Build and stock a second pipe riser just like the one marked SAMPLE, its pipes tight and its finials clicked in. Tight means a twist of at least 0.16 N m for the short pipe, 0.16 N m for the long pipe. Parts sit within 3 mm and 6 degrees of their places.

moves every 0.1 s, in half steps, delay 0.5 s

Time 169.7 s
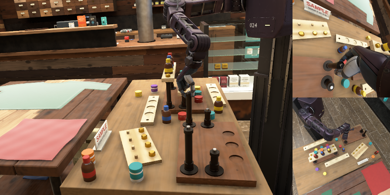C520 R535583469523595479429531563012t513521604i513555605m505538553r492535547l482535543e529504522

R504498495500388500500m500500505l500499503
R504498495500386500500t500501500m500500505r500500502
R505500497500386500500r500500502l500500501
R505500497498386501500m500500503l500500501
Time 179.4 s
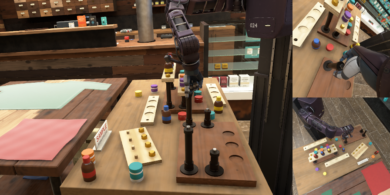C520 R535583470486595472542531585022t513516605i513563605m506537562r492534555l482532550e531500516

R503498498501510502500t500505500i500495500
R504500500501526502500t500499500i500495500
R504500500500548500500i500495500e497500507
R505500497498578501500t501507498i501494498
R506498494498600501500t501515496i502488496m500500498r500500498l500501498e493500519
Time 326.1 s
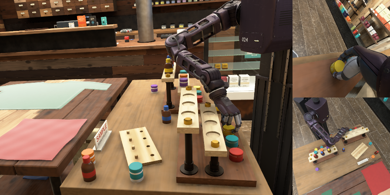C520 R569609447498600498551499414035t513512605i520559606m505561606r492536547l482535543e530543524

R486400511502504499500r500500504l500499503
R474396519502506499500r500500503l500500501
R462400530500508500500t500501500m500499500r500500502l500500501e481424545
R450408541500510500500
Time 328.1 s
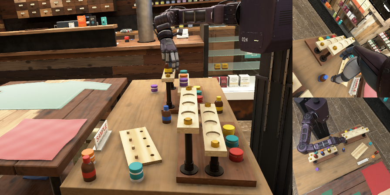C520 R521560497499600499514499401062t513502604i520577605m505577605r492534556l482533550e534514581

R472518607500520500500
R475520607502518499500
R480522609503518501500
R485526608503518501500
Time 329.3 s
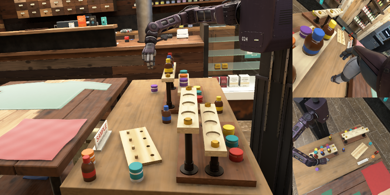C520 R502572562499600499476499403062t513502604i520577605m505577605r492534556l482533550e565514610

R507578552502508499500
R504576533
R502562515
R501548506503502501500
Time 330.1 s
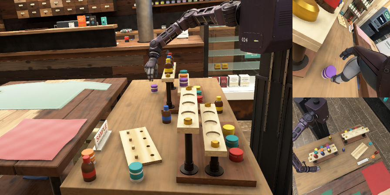C520 R503599596500600500459500409062t513502604i520577605m505577605r492534556l482533550e565518610

hold
hold
hold
R500496496
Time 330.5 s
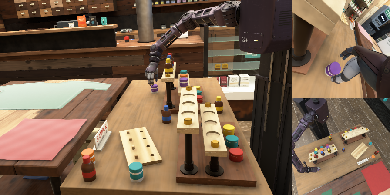C520 R503605596500600500458500409062t513502604i520577605m505577605r492534556l482533550e562521608

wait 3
R503514498t500506500i500494500m500495500
R504528500497500499500
R502530499t500506500i500494500m500495500
R502524499500500500500t500505500i500494500m500495500
R501514497t500505500i500494500m500495500
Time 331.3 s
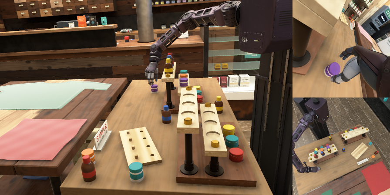C520 R503604596500600501458501409062t513502604i520577605m505577605r492534556l482533550e562520608

R502504499t500505500i500495500m500495500
Rt500504500i500495500m500495500
Rt500504500i500495500m500495500
Rt500504500m500495500
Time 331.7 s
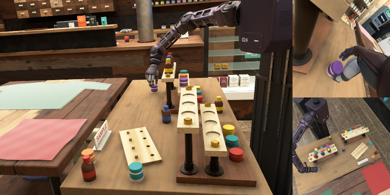C520 R503609596500600499458499409052t513507604i520571605m505572605r492534556l482533550e560523607

Rt500501500i500496500m500495500
Rt500504500i500499500m500498499
Rt500511498i499496499m500496498r500500498l500500498
Rt501519497i499494499m500494498
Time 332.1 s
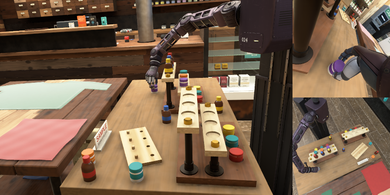C520 R503611596500600500458500409042t513512604i520566605m505567605r492534556l482533550e559524606

Rt501519496i499493499m500492498r500500497l501500498
Rt501518496i499491499m500490498l501500498
R501486494i499490498r500500498
R500464493r500500498l500500498
R492442484500498500500r500500498l500500498
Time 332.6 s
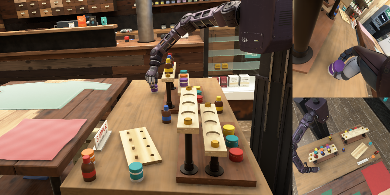C520 R503611596500600500458500409036t513514605i520562605m505563605r492534556l482533550e559524606

R484426467500496500500
R475422448500494500500t502518496r500500498l500500498
R465426432500492500500
R459436419500490500500
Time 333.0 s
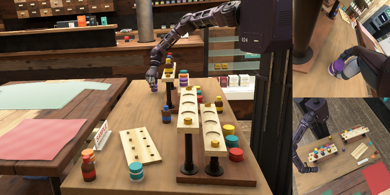C520 R503610596500600500458500409034t513516604i520562605m506563605r492534553l483533547e560523606

R458444409500490500500r499501498l500501499
R459452403500490500500
R462456401498488501500
R464460400498488501500
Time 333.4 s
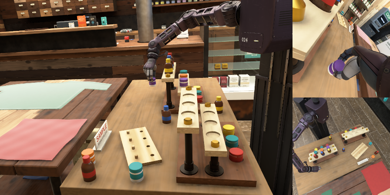C520 R501598592500600500460500408034t513515604i520561605m506563605r492534551l482533545e564518609

R466464396500488500500
R470466394500488500500t501519496r500501499l500501499
R474468394500488500500
R479470393498488501500
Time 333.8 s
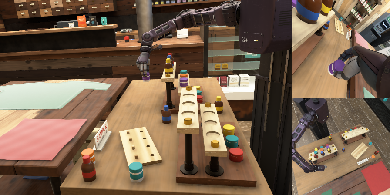C520 R492584572500600500467500406034t513515604i520561605m506562605r492535548l482534544e558518606

R482472391498486501500
R487474388498486501500
R493476389501486502500
R498476391501486502500
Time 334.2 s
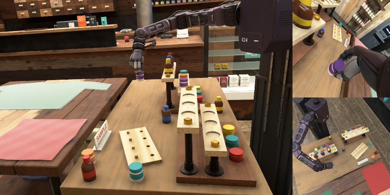C520 R484577551500600500476500403034t513515604i520561605m506562605r491535548l482534543e548519598

R503478390500486500500
R510478388498486501500e465492432
R516480389498486501500e470490432
R520480389501486502500e472488428
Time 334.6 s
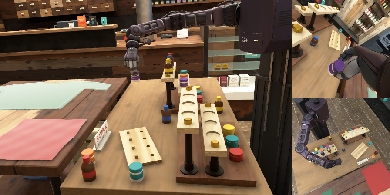C520 R480571529500600499485499401034t513515604i520561605m506562605r491536547l482535543e537520586

R527480392501486502500e474490427
R532480393498486501500e479490428
R538478394498486501500
R545480397498486501500
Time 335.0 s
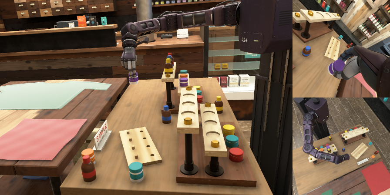C520 R480567506500600500495500400034t513515604i520561605m506562605r491536547l482535543e529519572

R553484399500484500500
R554482401500486500500
R558482403500486500500e499486430
R564482406498486501500
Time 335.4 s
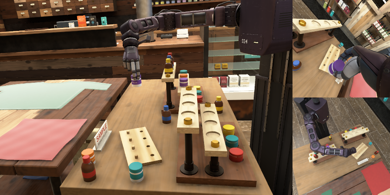C520 R485564486500600500504500400034t513515604i520561605m506562605r491536547l482535543e524517557

R568482408498486501500
R573484413500488500500
R576486413500488500500
R578490417498486501500e516486431
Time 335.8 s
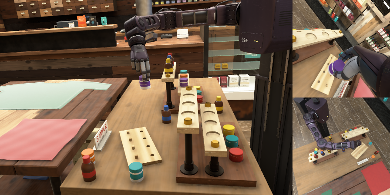C520 R495560462500600500516500401034t513515604i520561605m506562605r491536547l482535543e522515542

R580494417498486501500
R584498422500488500500
R587506425500488500500
R585516428498490501500
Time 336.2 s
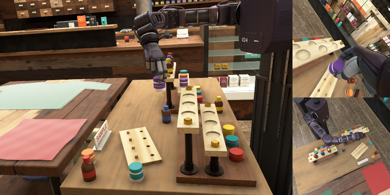C520 R509556443500600500526500403034t513515604i520561605m506562605r491536547l482535543e524513527

R582530435498490501500
R567546449500492500500
R547566466500494500500e523534462
R526578481e516540481
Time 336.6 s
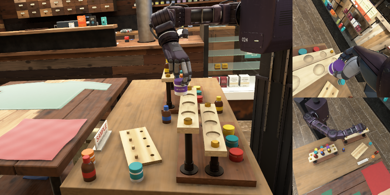C520 R525555426500600500535500406034t513515604i520561605m506562605r491536547l482535543e528511512

R510580494e512554493
R503572501e510556496
R503556501e509544499
R503536501
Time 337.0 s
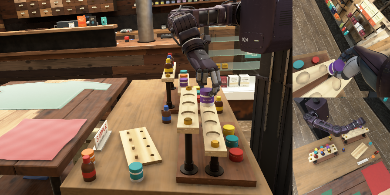C520 R541561413500600500541500409034t513515604i520561605m506562605r491536547l482535543e534515499

hold
hold
R501498502
hold
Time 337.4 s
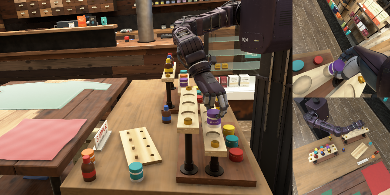C520 R544578410500600499542500409034t513515604i520561605m506562605r491536547l482535543e537525496

hold
hold
hold
R504500502
hold
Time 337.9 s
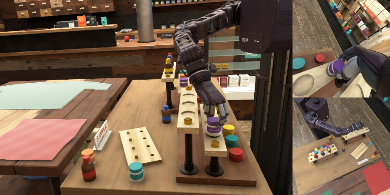C520 R544582411500600499542500409034t513515604i520561605m506562605r491536547l482535543e538529496

Rt500519496
R503498501
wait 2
R501502502
R501504502
R503506501501498502500
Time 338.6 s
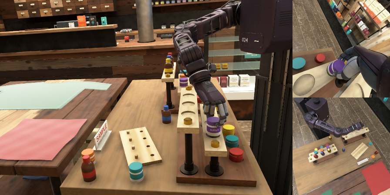C520 R544582411500600499542500409034t513515604i520561605m506562605r491536547l482535543e538529497

R502506499
R502506499
R503506501
R503506501
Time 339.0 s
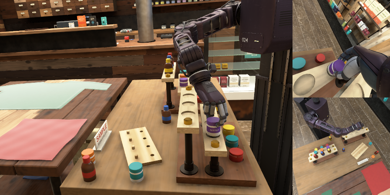C520 R544583411500600499542500409034t512515604i520561605m506563605r491536547l482535543e538529497

R501506502
R500504500
hold
hold
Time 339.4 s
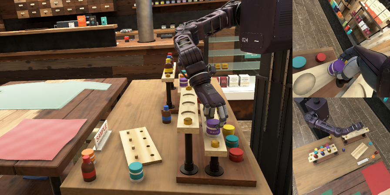C520 R544584411499600500543500410034t512515604i520561605m506563605r491536547l482535543e538530496

R503502501t502514497i499494499m499493498
Rt501505500i500498500m500498500
Rt500499500i500501500m500501500
R503496501t500497500i500503500m501503500
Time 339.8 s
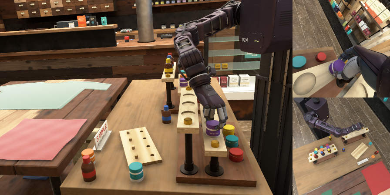C520 R544585411499600500543500410034t512515604i520561605m506563605r491536547l482535543e539531496

R501476502500502500500t500495500i500505500m500505500
R499452506t500486500i500516500m500515500r500500501l500499503
R494430518500506500500t500489500i500513500m500512500r500498505
R487418532500512500500t500493500r500500504l501498505e466442540
R475418555500520500500m500501500r500499503l500500503e457436567
R466430575500526500500r500500502l500500503e455442587
R460448591502532499500m500499500l500500501e460448598
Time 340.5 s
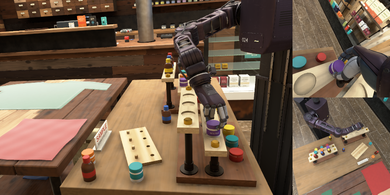C520 R544585411499600500543500410039t512513605i520563605m506565606r491536547l482535543e538530497

R457464597502534499500r500500502l500500501e467456603
R454476601502536499500l500500501e475466605
R453484602502538499500r500500502e484474607
R453490602502538499500e492480604
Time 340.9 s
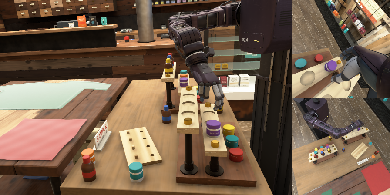C520 R542570416499600499537500407063t512502605i520577605m506577606r491535551l482533547e531519505

R453496602502538499500e499486604
R453500602500538500500r500500501e506492600
R453500602500538500500
R454502601502538499500
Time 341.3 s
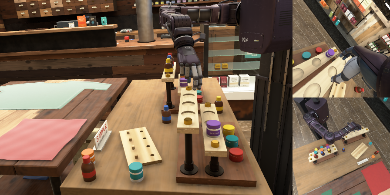C520 R531560437498600500511500401062t512502605i520577605m506576606r492534553l481534549e524509526

R453506599502538499500
R452508601502538499500
R452510601502536499500e531504580
R453510602501536502500e535504575
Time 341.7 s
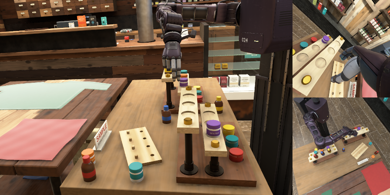C520 R521559459499600500484500401062t512502605i520577605m506576606r492534555l481534549e523506548

R453510599501538502500e537506571
R454512601502538499500
R453512599502538499500
R453514599501538502500
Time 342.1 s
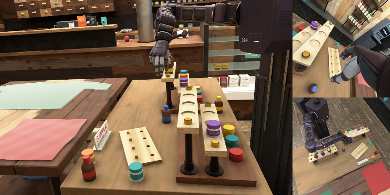C520 R510560480500600500457500410062t512502605i520577605m506576606r492534555l481534549e527508567

R452514601501538502500
R452514601500536500500
R453514599500536500500
R452514601501538502500e529504527
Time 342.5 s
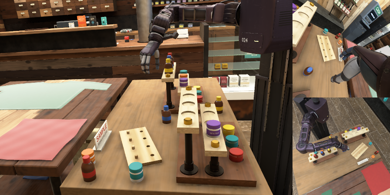C520 R500562501500600500435500424062t512502605i520577605m506576606r492534555l481534549e535509583

R452514601503538501500e524502523
R452514601500538500500e520504518
R453514599500538500500e516504514
R453514599501538502500
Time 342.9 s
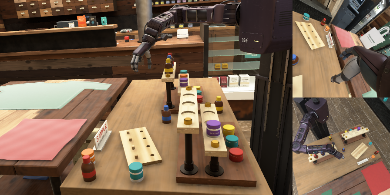C520 R489565522500600500417500444062t512502605i520577605m506576606r492534555l481534549e543512593

R452514601503538501500
R452514601503538501500
R451512599501538502500
R452512598501538502500
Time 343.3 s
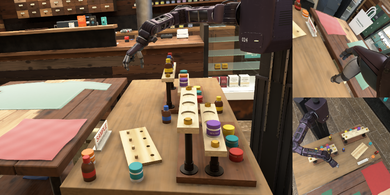C520 R479568544500600500405500469062t512502605i520577605m506576606r492534555l481534549e548513598

R455512594501536502500
R459512586501532502500
R464510574501528502500
R472506557501522502500e474502476
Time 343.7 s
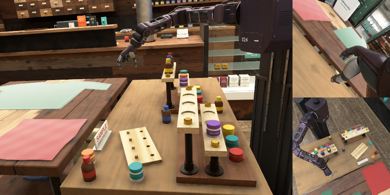C520 R468572565501600500400501496062t512502605i520577605m506576606r492534555l481534549e549514599

R479504539501516502500
R488498519501510502500
hold
R502498499
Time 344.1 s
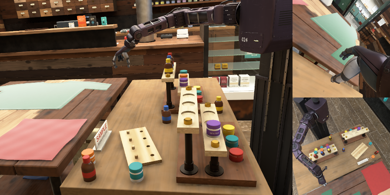C520 R459575585500600500402501522062t512502605i520577605m506576606r492534555l481534549e546516596

hold
hold
hold
hold
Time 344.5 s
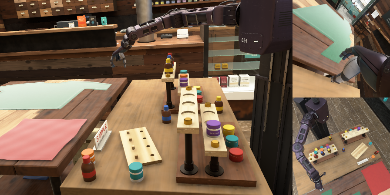C520 R453576595500600500406500533062t512502605i520577605m506576606r492534555l481534549e542516592

R504498495
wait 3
B501502503
B505509511
B511520522
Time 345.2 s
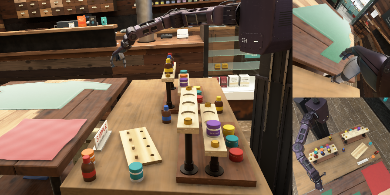C520 R453576595500600500406500534062t512502605i520577605m506576606r492534555l481534549e542516592

B517530533
R499498487 B522538544
B525546552
B528552558
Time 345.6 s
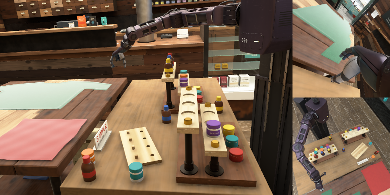C520 R453576593500600500406500533062t512502605i520577605m506576606r492534555l481534549e541516591

B530556563
B530557565
B530557565
B529554561
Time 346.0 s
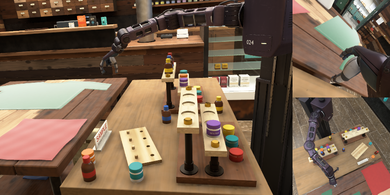C520 R443576556500600500403500522062t512502605i520577605m506576606r492534555l481534549e533516569

R505498504500500500500 B527551557
R504498502 B523544550
B520536542
B516527531
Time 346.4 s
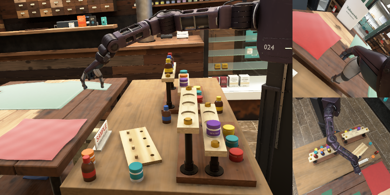C520 R436576491500600500400500503062t512502605i520577605m506576606r492534555l481534549e522516522

B510517520
B504507509
hold
hold
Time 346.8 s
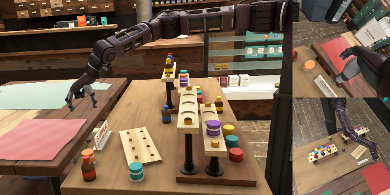C520 R441576434500600501401500487062t512502605i520577605m506576606r492534555l481534549e520516477

hold
hold
R505498497
R503506501e500508500
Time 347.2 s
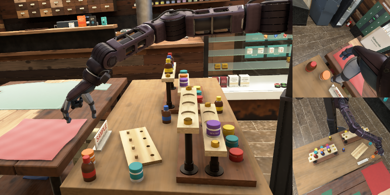C520 R444576418500600501402500482062t512502605i520577605m506576606r492534555l481534549e521516460

R502520503e499524498
R503534501e500540500
R503548501e499546498
R503556498e500550496
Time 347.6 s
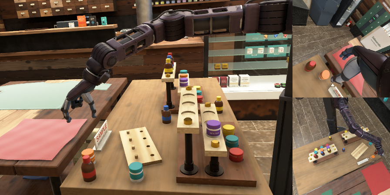C520 R444576418500600500402500482062t512502605i520577605m506576606r492534555l481534549e521516460

R502550499e500550496
R502540499e499542498
R503538501e500540500
R504540500e501544502
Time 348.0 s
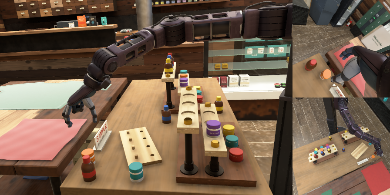C520 R444582419500600500402500482062t512502605i520577605m506576606r492534555l481534549e521521461

R504540500e501546502
R503530501e499538503
R503516501e498526501
hold
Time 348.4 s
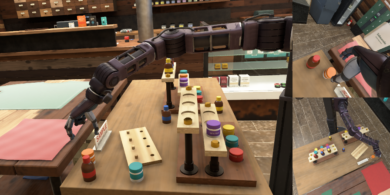C520 R443591419500600500402500482062t512502605i520577605m506576606r492534555l481534549e521530460

hold
hold
hold
hold
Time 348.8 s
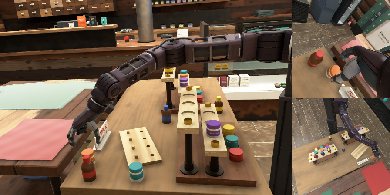C520 R443599419500600500402500482062t512502605i520577605m506576606r492534555l481534549e521539460

R500504504500504500500
R497508511500510500500
R497510514500512500500
R497512514500512500500
R497514511500508500500
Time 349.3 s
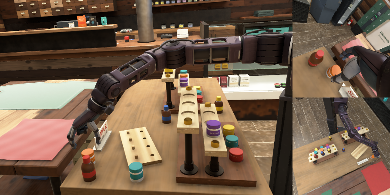C520 R444600419500600500402500482062t512502605i520577605m506576606r492534555l481534549e521540461

R500516504
R503512501
hold
hold
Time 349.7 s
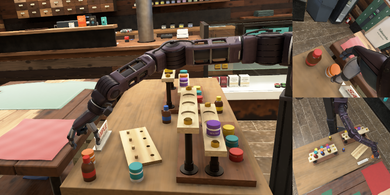C520 R443601420500600500401500486062t512502605i520577605m506576606r492534555l481534549e521541460

hold
hold
R503512501499502503500t500504500i499494500m500495500l501499501
R503524501
